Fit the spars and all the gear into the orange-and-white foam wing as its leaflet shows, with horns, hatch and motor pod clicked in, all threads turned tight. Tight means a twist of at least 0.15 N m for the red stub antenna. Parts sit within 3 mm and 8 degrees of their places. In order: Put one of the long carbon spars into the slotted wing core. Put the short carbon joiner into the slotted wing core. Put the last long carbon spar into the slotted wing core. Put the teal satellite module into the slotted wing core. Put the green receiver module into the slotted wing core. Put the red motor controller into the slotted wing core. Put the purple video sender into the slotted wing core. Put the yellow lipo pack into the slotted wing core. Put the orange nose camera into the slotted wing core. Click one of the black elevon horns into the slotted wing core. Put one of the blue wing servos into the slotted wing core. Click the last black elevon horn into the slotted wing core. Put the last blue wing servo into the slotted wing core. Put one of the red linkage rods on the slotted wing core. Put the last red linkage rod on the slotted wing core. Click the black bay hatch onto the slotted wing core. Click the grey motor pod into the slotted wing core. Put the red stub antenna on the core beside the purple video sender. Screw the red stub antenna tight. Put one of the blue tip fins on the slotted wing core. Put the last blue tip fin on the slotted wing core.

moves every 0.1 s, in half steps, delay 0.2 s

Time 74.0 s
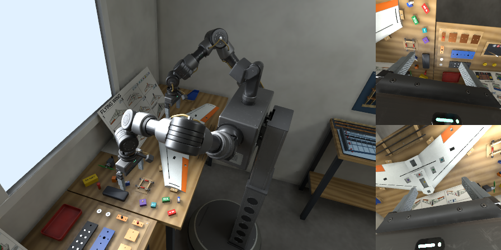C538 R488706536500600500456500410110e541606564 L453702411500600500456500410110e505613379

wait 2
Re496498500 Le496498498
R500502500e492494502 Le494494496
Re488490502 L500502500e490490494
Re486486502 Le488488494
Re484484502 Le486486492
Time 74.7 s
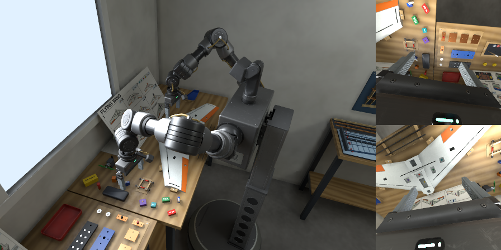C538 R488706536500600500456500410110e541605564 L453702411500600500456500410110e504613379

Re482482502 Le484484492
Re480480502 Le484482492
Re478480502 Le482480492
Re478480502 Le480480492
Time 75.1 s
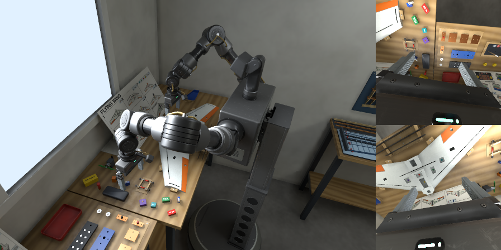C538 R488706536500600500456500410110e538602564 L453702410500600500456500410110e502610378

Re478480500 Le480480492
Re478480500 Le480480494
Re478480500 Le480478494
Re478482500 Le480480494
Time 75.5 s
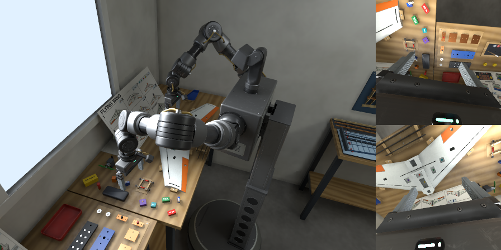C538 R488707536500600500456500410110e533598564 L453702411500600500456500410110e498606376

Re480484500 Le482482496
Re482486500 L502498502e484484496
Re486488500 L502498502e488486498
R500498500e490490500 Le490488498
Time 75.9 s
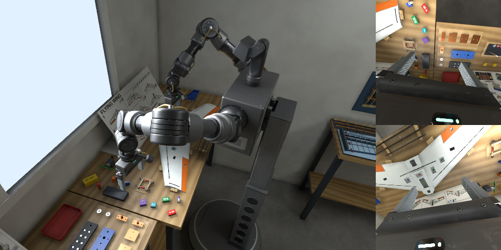C538 R488707536500600500456500410110e529594564 L453702410500600500456500410110e494602375

Re492492500 Le492492498
L500498500
hold
hold
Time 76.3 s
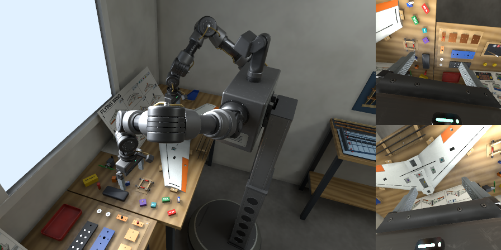C538 R488707536500600500456500410110e526592564 L453702411500600500456500410110e492599375

hold
hold
L502498498
L502500496
L506504492502500500500
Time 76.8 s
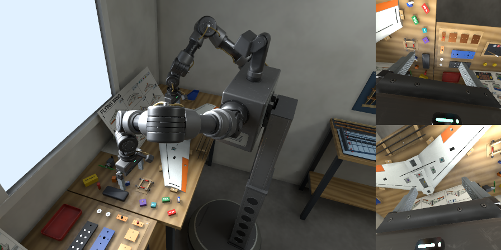C538 R488707536500600500456500410110e526592564 L453702411500600500456500410110e491599375

L508508486504498500500
R502498500 L510512482506498500500
L514518478506498500500
L518522478506500500500
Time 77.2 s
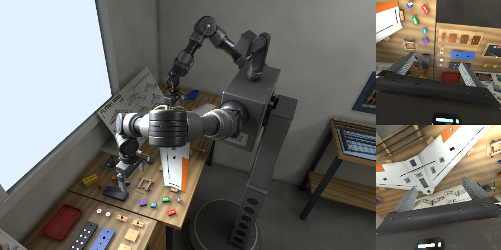C538 R488707536500600500456500410110e526592564 L454703409500600502456502410110e493601372

L522528481508500500500
L524534485510502498500
L528544491512504498500e525556457
L530550501514506498500e523568457
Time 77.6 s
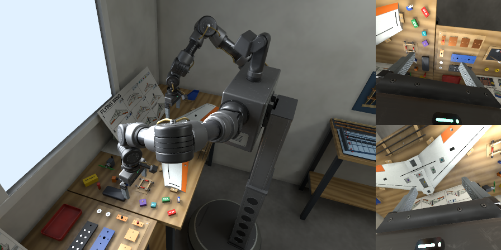C538 R488706536500600500456500410110e526592564 L458708404500600507456507410110e497606366

L534556513516508496500e519580458
L533560525518512496500e513582468
L535564539518516496500e507588474
L535564555518522496500e496592484
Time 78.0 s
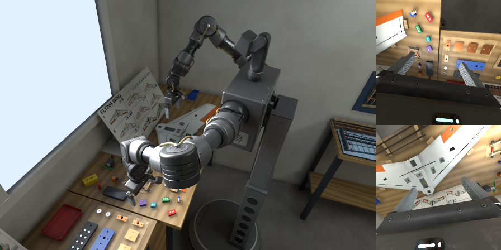C538 R488706536500600500456500410110e526592564 L464718405503598517453517414110e502619357

L532562569520526498500e488594496
L532560583520530498500e478594504
L530556593520534500500e468594513
L530548601518540502500e459592525
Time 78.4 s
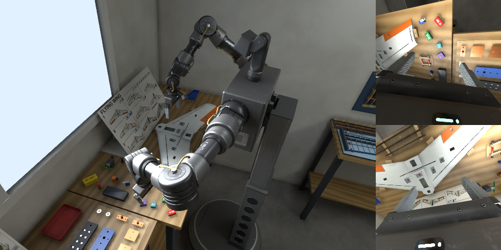C538 R488706536500600500456500410110e526592564 L470731416509595529440529425110e502637354

L528540607516544504500e447580539
L526532609514548506500e437566551
L524524605512552508500e431552560
L522516597510554510500e428536566
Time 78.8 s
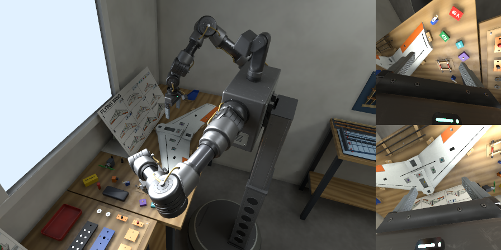C538 R488706536500600500456500410110e526592564 L476740436517591537422535449110e494655358

L518510588508554512500e428526572
L514504578504556516500e426510578
L510500568502556518500e428496582
L503496556498554520500e432480580
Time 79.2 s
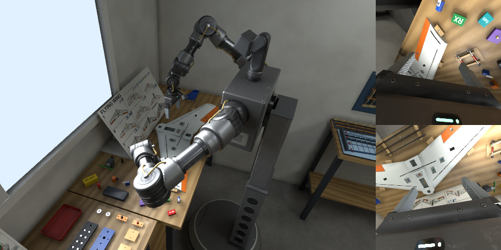C538 R488706536500600500456500410110e526592564 L480744453523590536408532479110e480663372

L497496542496552520500e438470583
L491492532494550522500e446464577
L486490522492546522500e452456575
L480488514490542522500e458450573
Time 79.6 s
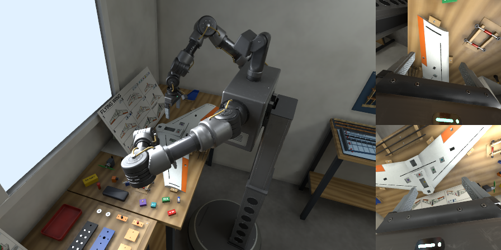C538 R488706537500600500456500410110e526592564 L481743465523594525404518520110e467661388

L476486505488540522500e464444567
L474484499488536520500e473446559
L472484495488532518500e479452550
L472484493488528516500e485454548
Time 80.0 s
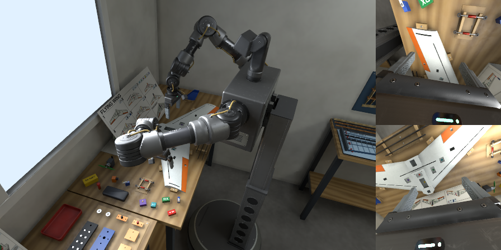C538 R488706536500600500456500410110e526592564 L477741468514598513412506546110e458651402

L472484493490522516500e489458542
L476486491490518514500e491462532
L482488494492514510500e493468526
L488492496494510506500
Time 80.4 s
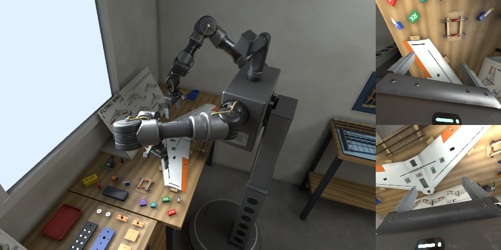C538 R488706536500600500456500410110e526592564 L471738467504600504421501561110e455642411

L492496498
L496498498498502502500
hold
L502500500
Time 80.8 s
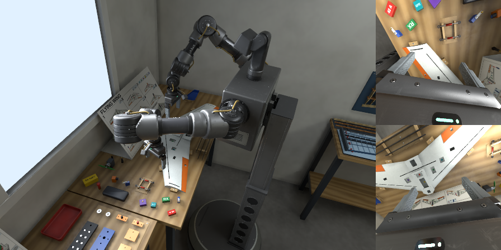C538 R488706537500600500456500410110e526592564 L469736466501600500425500566110e454637415

hold
hold
hold
R520522494500516500460e490522522
R542546491500532500460e477546541
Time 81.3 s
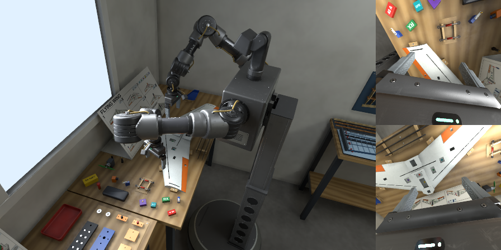C538 R488706536500600500456500410110e526592564 L469736466500600500425500566110e454637415

R564566487500546500460e467574557
R570572488500552500460e467582547
R574576486500556500460
R576578484500558500460
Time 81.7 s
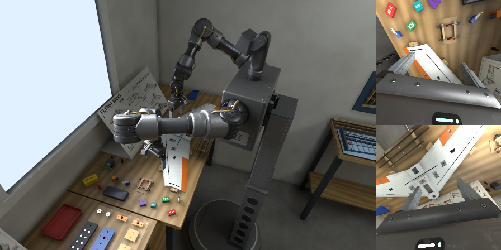C538 R495714535500600500440500420080e522600571 L469736466500600500425500566110e454637415

R578580482500558500464e470590507
R576580482500558500500e470604507
R572582484500558500500e474616509
R570584486500558500500e480618498
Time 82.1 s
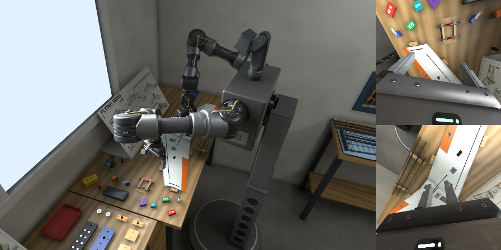C538 R510730531500600500414500449022e516616575 L469736466500600500425500566110e454637415

R566590487500558500500e488630500
R560590487500556500500e500642504
R552592487500554500500e508638504
R540588491500552500500e514618502
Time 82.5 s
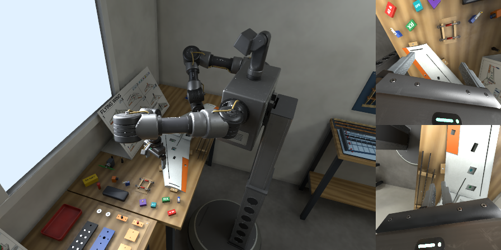C538 R522744528500600500402500482015e512640575 L469737466500600500425500566110e454637415

R524574495500544500500e520598504
R514560498500532500500e524584513
R506534500500518502500e516550510
Re508522504
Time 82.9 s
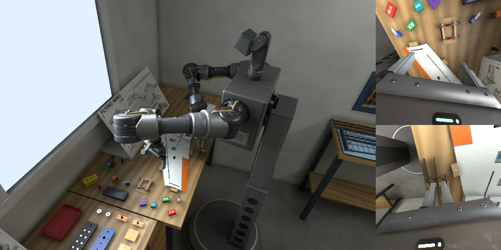C538 R532764526500600500403501522015e514664577 L469736466500600500425500566110e454637415

R500500500
hold
hold
R502516500
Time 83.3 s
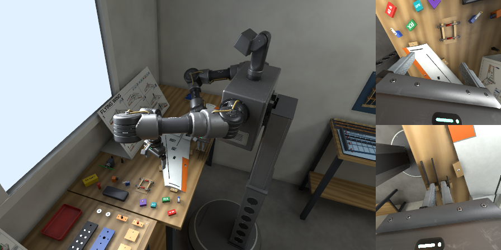C538 R533768526500600500405500530015e517671578 L469736466500600500425500566110e454637415

R502530500
R502536500
R500528500
R500516500500500500500
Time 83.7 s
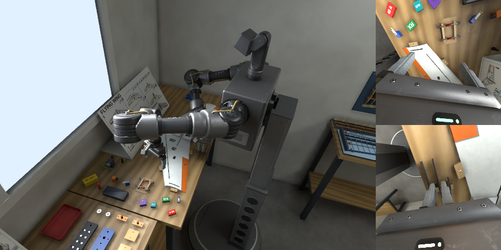C538 R533770526500600500405500530015e517674578 L469736466500600500425500566110e454637415

hold
hold
R500500500500500500485
hold
